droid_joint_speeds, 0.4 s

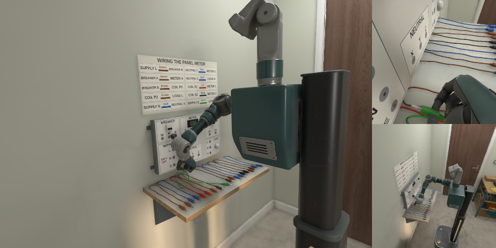R joints 92 10 -122 96 -116 88 21, 551 -23 68, 53 13 -84, -8 -98 -20, 1, tips 18 35 106, 19 56 108, 6 46 63, -10 43 56, -22 42 51. Torso joints 715. Base. Camera -235 580 474, 76 -63 -15, -64 -76 -6

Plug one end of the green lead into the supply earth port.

[0.00, 0.01, -0.04, 0.02, -0.08, -0.06, -0.05, 1.00, -0.002, -0.022, 0.017, -0.004, 0.020, 0.018, 0.000, 0.000, -0.003, 0.000, 0.002, -0.003, 0.000, 0.000, 0.000, 0.000, 0.000, 0.000, 0.000]
